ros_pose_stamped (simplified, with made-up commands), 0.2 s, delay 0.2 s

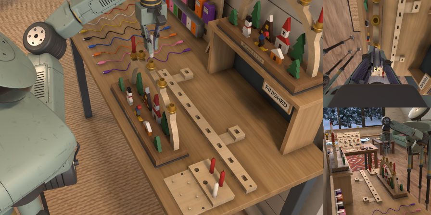R 700 97 330, 0 0 -100, 93 -38 0, 11. Base. Camera -19 -601 1004, 54 49 -69, 68 -74 1
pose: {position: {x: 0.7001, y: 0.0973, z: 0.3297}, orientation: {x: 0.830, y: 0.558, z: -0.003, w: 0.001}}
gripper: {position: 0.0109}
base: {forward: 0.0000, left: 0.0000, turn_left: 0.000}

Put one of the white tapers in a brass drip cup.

pose: {position: {x: 0.7260, y: 0.1690, z: 0.3078}, orientation: {x: 0.830, y: 0.558, z: 0.000, w: 0.000}}
gripper: {position: 0.0000}
